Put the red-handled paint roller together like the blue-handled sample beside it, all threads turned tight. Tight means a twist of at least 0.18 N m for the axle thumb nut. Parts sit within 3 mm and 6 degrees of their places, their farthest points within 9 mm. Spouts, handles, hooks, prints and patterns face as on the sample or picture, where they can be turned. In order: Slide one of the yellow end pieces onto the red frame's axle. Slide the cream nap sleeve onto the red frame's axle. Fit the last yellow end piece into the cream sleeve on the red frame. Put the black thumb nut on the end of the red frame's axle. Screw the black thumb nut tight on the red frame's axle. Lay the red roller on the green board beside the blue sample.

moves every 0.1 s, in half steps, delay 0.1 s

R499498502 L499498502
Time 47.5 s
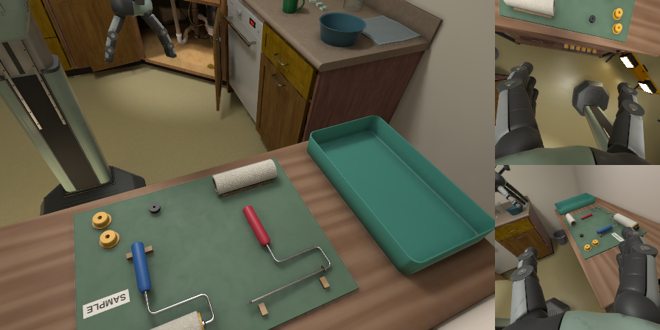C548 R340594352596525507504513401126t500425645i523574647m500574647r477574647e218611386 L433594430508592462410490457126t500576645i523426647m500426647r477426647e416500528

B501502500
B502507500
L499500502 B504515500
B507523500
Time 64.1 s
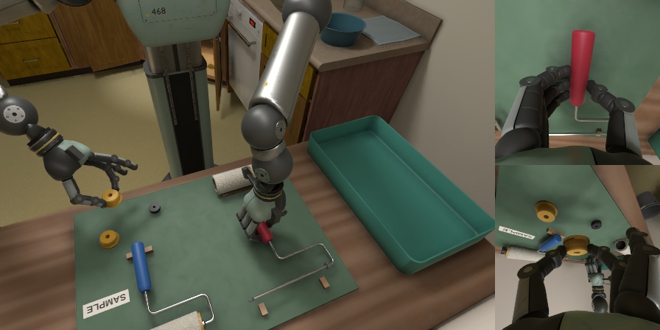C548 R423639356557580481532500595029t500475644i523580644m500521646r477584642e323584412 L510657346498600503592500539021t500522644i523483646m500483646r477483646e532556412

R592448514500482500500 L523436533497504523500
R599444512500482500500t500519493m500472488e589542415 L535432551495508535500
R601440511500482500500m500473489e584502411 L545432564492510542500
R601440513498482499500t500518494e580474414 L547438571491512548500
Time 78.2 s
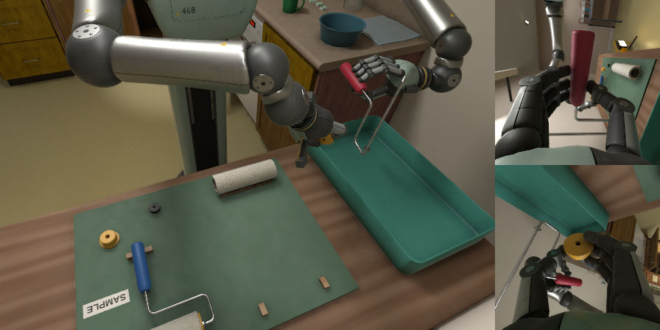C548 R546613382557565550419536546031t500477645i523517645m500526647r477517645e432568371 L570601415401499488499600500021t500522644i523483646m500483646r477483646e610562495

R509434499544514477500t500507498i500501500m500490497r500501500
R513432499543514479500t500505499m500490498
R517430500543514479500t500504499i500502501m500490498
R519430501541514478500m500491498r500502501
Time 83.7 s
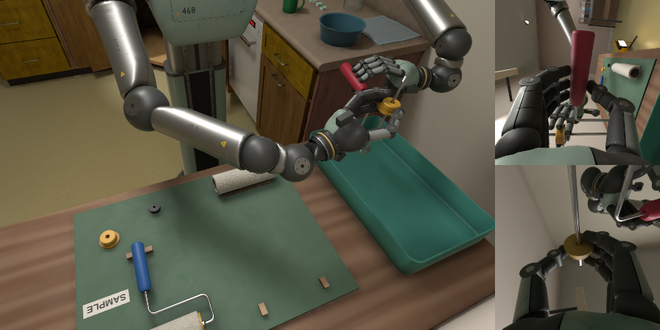C548 R573597376586473544454498589031t500477645i523517646m500527647r477517646e443605389 L570601415401499488499600500021t500522644i523483646m500483646r477483646e610562495

R493574501t500505499i500501500m500491498r500501500
R495572502t500505499
R495564502t500504499i500502500m500493498r500502500
R495554502t500503499
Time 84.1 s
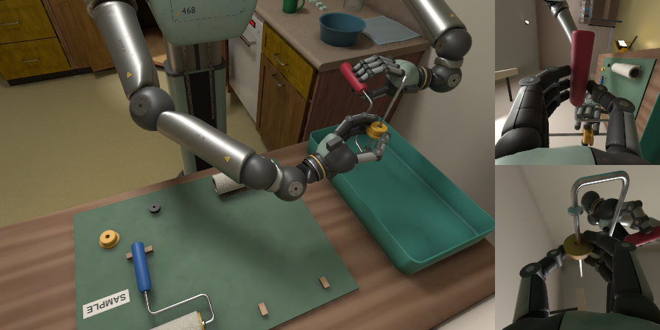C548 R572613376586473544454498589032t500477645i523518646m500526647r477518646e447606391 L570601415401499488499600500021t500522644i523483646m500483646r477483646e610562495

R493538501
R495522502t500505499m500491498
Rt500508498i500498500m500490498r500498500
R497500501t500510497m500489497
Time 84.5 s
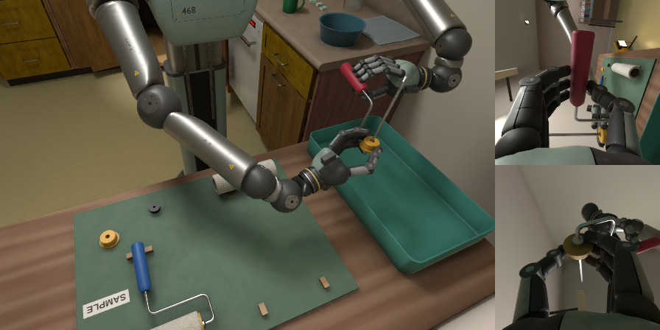C548 R572621376586473544454498589032t500476645i523519646m500526647r477519646e449606392 L570601415401499488499600500021t500522644i523483646m500483646r477483646e610562495

hold
Rt500508498m500490498
Rt500505499i500501500m500491498r500501500
Rt500504499m500492498
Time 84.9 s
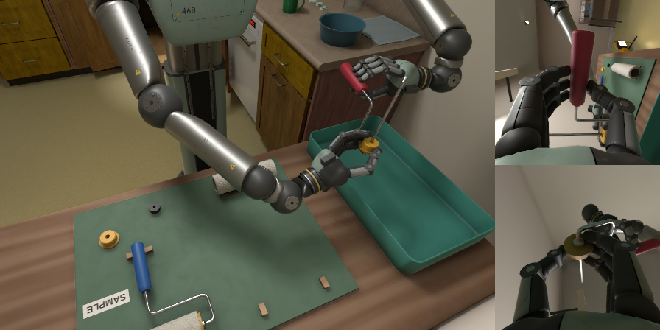C548 R572621376586473544454498589032t500477645i523517646m500527647r477517646e450606392 L570601415401499488499600500021t500522644i523483646m500483646r477483646e610562495

Rt500503499i500502500m500492498r500502500
Rt500502499m500493498
hold
Rt500505499m500491498
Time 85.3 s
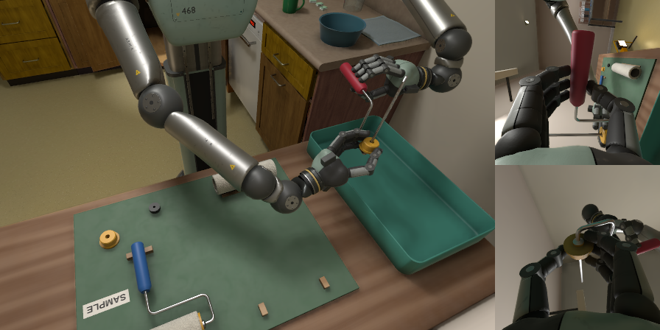C548 R572621376586473544454498589032t500476645i523519646m500526647r477519646e450606392 L570601415401499488499600500021t500522644i523483646m500483646r477483646e610562495

R495496502498500499500t500503499m500496499
Rt500501500m500501500
R490498498t500499500
R475500492i500501500m500501500r500501500
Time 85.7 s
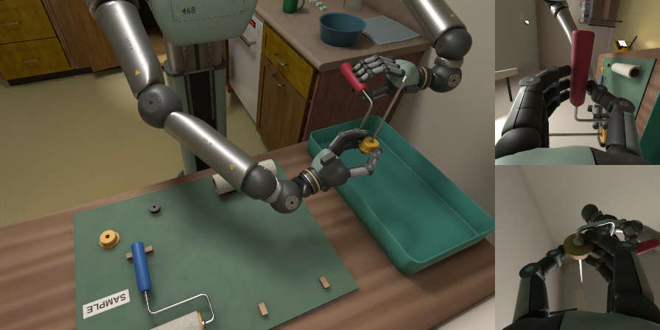C548 R571621376586473544454499589034t500476645i523519646m500528647r477519646e449606392 L570601415401499488499600500021t500522644i523483646m500483646r477483646e610562495

R455502484499500502500t500498500i500502500m500501500r500502500
R432504477497500507500t500497500i500504500m500501500r500503500
R418506478491502516500t500495500i500508501m500504500r500508501
R416510489484504528500t500492500i500511501m500507500r500511501
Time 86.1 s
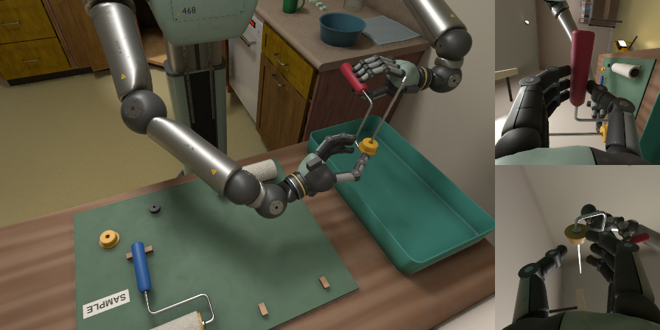C548 R559623371588480544455499589038t500473645i523523646m500529647r477522646e434609388 L570601415401499488499600500021t500522644i523483646m500483646r477483646e610562495

R419514504479506537500t500490500i500512501m500510500r500513501e393508482
R429514514476506542500t500488499i500513500m500511499r500513500
R437514522474506543500t500488500i500512500m500511500r500512500
R442512522474506543500t500487500i500512500m500512500r500512500
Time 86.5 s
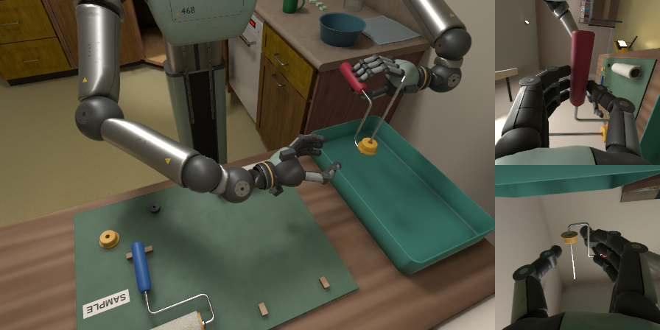C548 R543627373591515539460501592061t500462645i523537647m500541647r477537647e412609385 L570601415401499488499600500021t500522644i523483646m500483646r477483646e610562495

R442514522476506544500t500487500i500512500m500512500r500512500
R440514521475506546500t500488500i500511500m500510500r500511500
R440516521473506545500
R442516522473506545500m500502500
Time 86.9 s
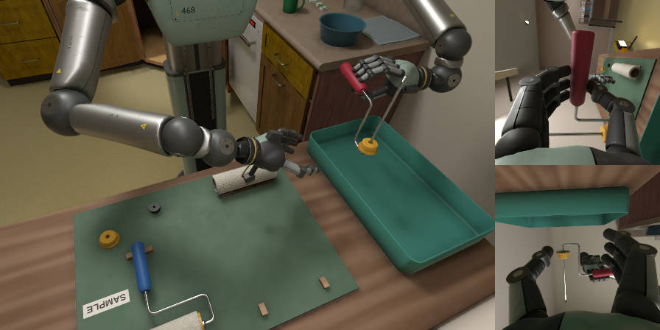C548 R531631378582550528464506593086t500449645i523550647m500553647r477550647e401601381 L570601415401499488499600500021t500522644i523483646m500483646r477483646e610562495

R444516520475506546500m500499500
R444516520476506544500
R443516522475506546500
R443516522475506546500e541434469
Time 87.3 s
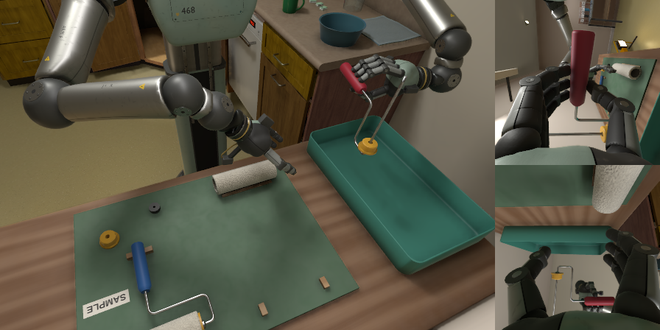C548 R518636382560579512466511593087t500447645i523551647m500552647r477551647e403591376 L570601415401499488499600500021t500522644i523483646m500483646r477483646e610562495

R443516522475506546500e550416467
R444518520475506546500e566408471
R444518520475506546500e580406479
R446518521476506544500e591406489
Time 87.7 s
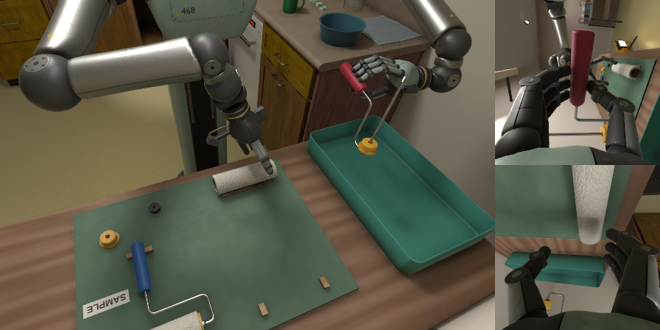C548 R506640386531595494466517592088t500447645i523551647m500552647r477551647e415573369 L570601415401499488499600500021t500522644i523483646m500483646r477483646e610562495

R451516519478506538500e589412499
R462512515483504530500e578424506
R475508509490504520500e550450505
R488502504
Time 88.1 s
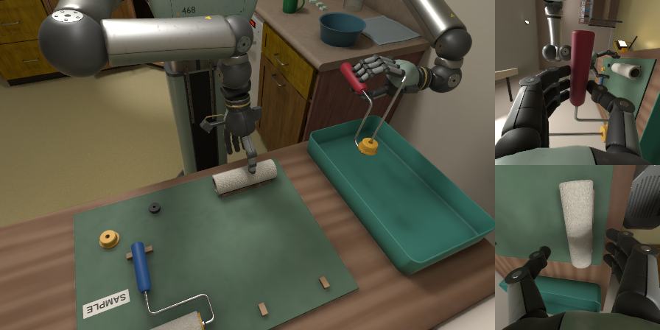C548 R498643388509598480465522591088t500447645i523551647m500552647r477551647e430557370 L570601416401499488499600500021t500522644i523483646m500483646r477483646e610562495

hold
hold
hold
hold
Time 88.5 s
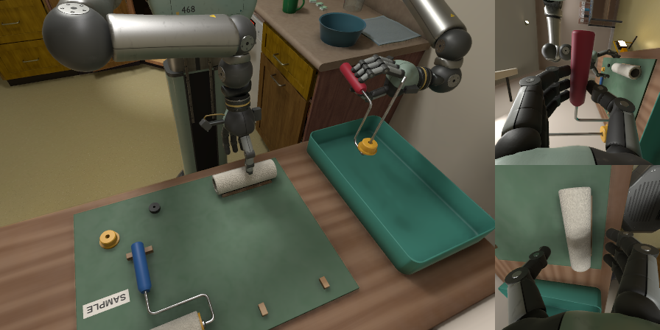C548 R498643388508598480465521591088t500447645i523551647m500552647r477551647e431556370 L570601415401499488499600500021t500522644i523483646m500483646r477483646e610561494

hold
hold
hold
R499498502
hold
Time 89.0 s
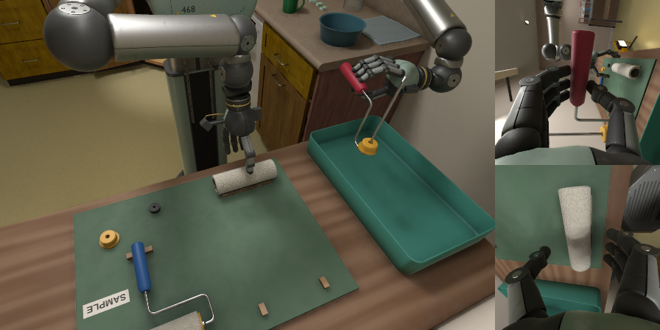C548 R498643388508598480465521591088t500447645i523551647m500552647r477551647e431557370 L570601415401499488499600500021t500522644i523483646m500483646r477483646e610561495

hold
hold
R500512500t500504500i500497500m500498500r500497500e506492502
R503526497t500506500i500496500m500497500r500496500e514486503 Le500504496
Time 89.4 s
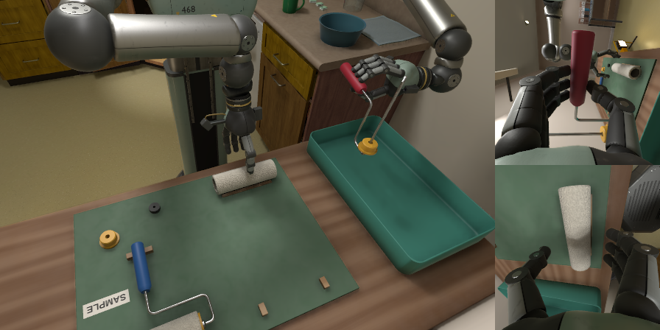C548 R498645388508598480465521591087t500447645i523551647m500552647r477551647e432556370 L570601415401499488499600500021t500522644i523483646m500483646r477483646e610562495

R506540496i500496500r500496500e517488505
R507548494i500495500m500497500r500495500e523482507
R503550493i500495500m500496500r500495500e521490506 Le499498491
R503534493i500495500r500495500e512500503
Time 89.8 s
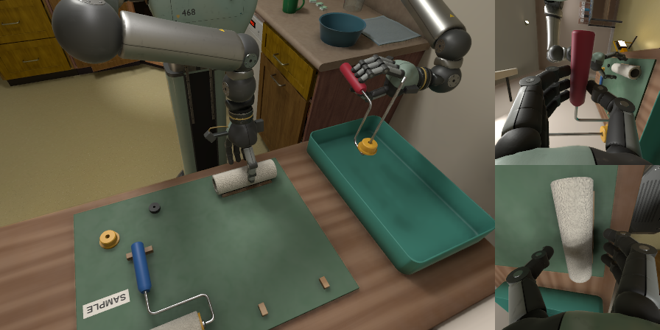C548 R500654387508598480465521591079t500452645i523545647m500548647r477545647e436553371 L570601415401499488499600500021t500522644i523483646m500483646r477483646e610562495

R500528496t500502500i500495500m500496500r500495500
R496520498t500503500i500495500m500496500r500495500
R498508499i500495500m500496500r500495500
R497502501t500503500i500495500m500496500r500495500
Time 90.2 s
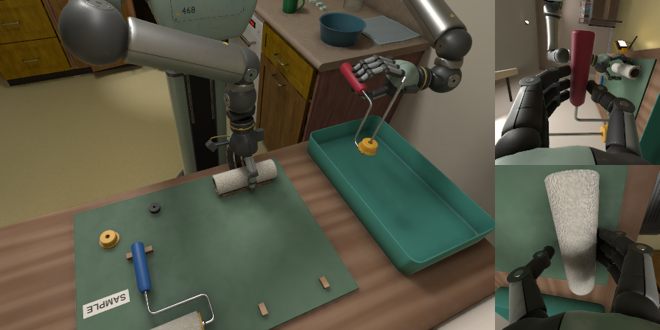C548 R500659386508598481465521591072t500454645i523540647m500544647r477540647e437555371 L570601415401499488499600500021t500522644i523483646m500483646r477483646e610562495

Rt500503500i500495500m500496500r500495500
Rt500504500i500495500m500495500r500495500
Rt500504500i500495500m500495500r500495500
Rt500504500i500495500m500495500r500495500
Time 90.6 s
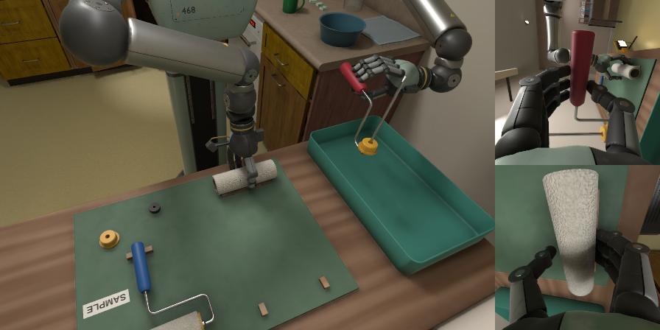C548 R500659386508598480465521591064t500457645i523534647m500539647r477534647e437555371 L570601415401499488499600500021t500522644i523483646m500483646r477483646e610562495

Rt500505500i500495500m500495500r500495500
Rt500505500i500495500m500495500r500495500
Rt500501500i500494500m500494500r500494500
Ri500499500m500494500r500499500
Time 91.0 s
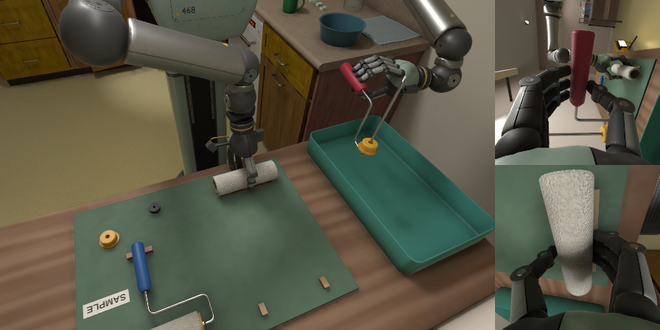C548 R500659386508598481465521591056t500460645i523530647m500533647r477530647e437555371 L570601415401499488499600500021t500522644i523483646m500483646r477483646e610562495

Rt500500499m500494499
Ri500501499m500494499
Ri500498499m500499499r500498499
Rt500515498i500492498m500493498r500492498
Rt500529494i500485497m500487497r500485497
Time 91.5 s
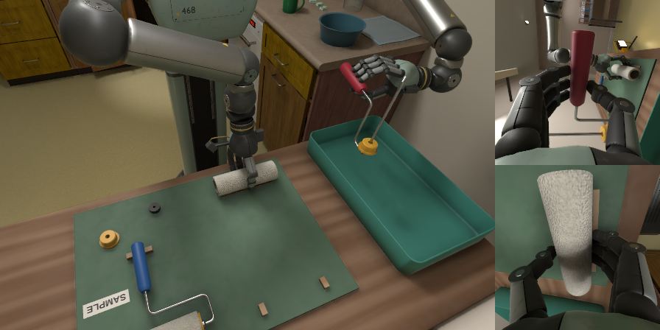C548 R500659386508598481465521591052t500459645i523529646m500529646r477529647e437555371 L570601415401499488499600500021t500522644i523483646m500483646r477483646e610562495

Rt500538488i500481495m500481495r500481495
Ri500481495
R497498501500498500500i500480494m500480495r500480494
R497496501
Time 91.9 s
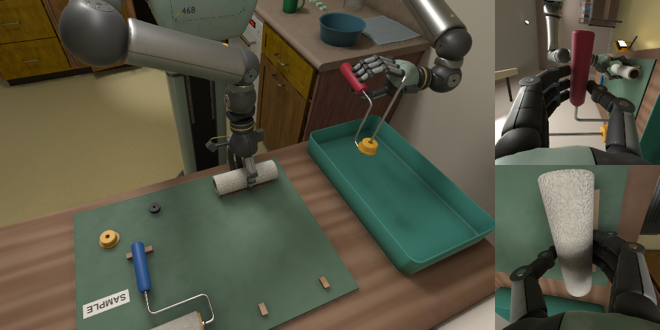C548 R500659386508598481464521591049t500462644i523528646m500529646r477528647e437555371 L570601415401499488499600500021t500522644i523483646m500483646r477483646e610562495

R497484501
R497468501
R497444501
R497422501e499432508 L493498501
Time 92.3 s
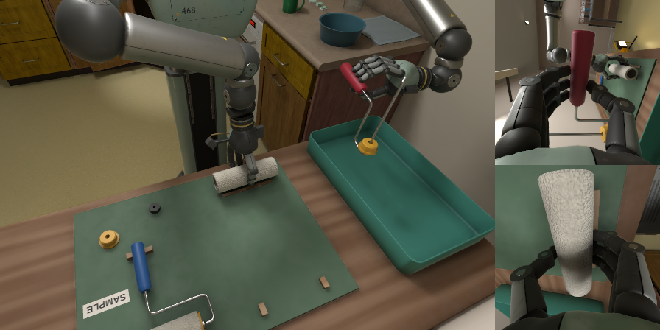C548 R500653386508598481464521591049t500462644i523528646m500528646r477528647e435551371 L570601415401499488499600500021t500522644i523483646m500483646r477483646e610562495

R497406501e498408514 L482502497
R496398500501504498500e484416513 L469508492500502500500
R490398494507514494500e459418511 L452516485501506498500
R482408482515524489500e431436506 L440520478499506497500
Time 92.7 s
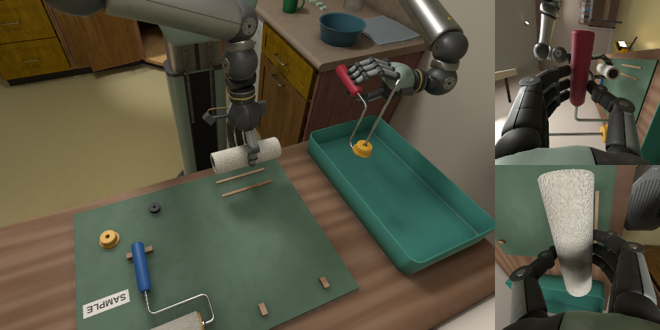C548 R500632386509598482469520593049t500462644i523528646m500528646r477528647e431532374 L564603414400500491500600500021t500522644i523483646m500483646r477483646e610565493

R473428472525540480500e397476493 L434520475499506497500
R465448464533554472500 L434522477501506498500
R462458461536558469500 L434522477501506498500
R463464463535556471500e372548497 L437522479498504499500
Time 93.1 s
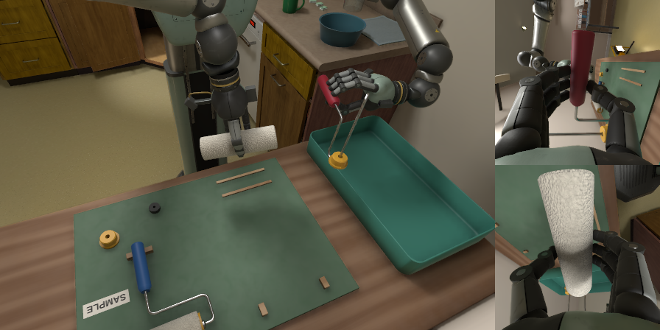C548 R493619379524597498506501600049t500462644i523528646m500528646r477528647e405532373 L551608408400501496501600500021t500522644i523483646m500483646r477483646e608573488

R465462464535558471500 L437520479498504499500
R466464467535558471500 L439522480501506498500
R469462466541556474500 L437522479501506498500
R469464466544554477500 L437522479499506497500
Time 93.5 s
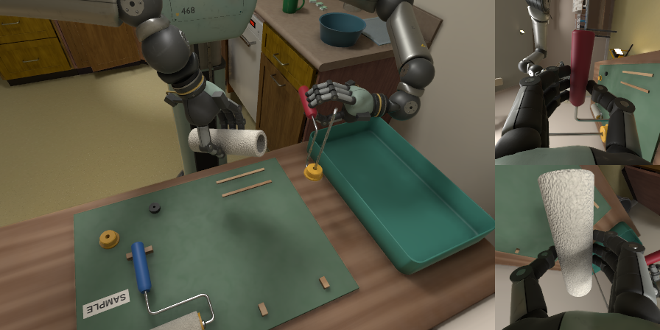C548 R487611371546588509544469584049t500462644i523528646m500528646r477528647e380542376 L537614404400502500502600500021t500522644i523483646m500483646r477483646e606580482

R475468466550550484500 L437522479499506497500
R481470468555546486500 L437522479501506498500
R484468470559544487500 L438522477501504498500
R485470472559542487500 L440522478499504497500
